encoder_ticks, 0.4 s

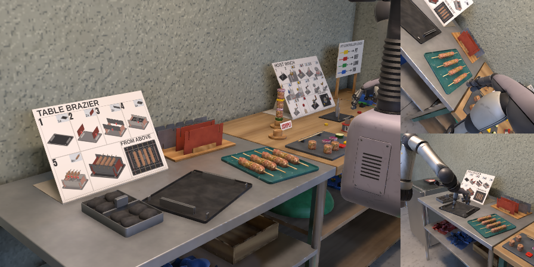R joints 166 1 -77 120 59 -61 -109, 269 -438 272, 0 0 -100, 100 0 0, 81, tips 13 -11 103, 20 89 104, 5 89 105, -9 34 55. Torso joints 785. Base. Camera -301 1013 641, 63 -71 -30, -75 -67 2
3937,2064,1176,3414,2723,1352,812,81,13,-11,103,20,89,104,5,89,105,-9,34,55,785,0,0,2048

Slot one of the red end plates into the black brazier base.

3935,2064,1178,3413,2723,1353,813,81,13,-10,103,20,89,104,5,89,105,-9,34,55,785,44,-100,2170
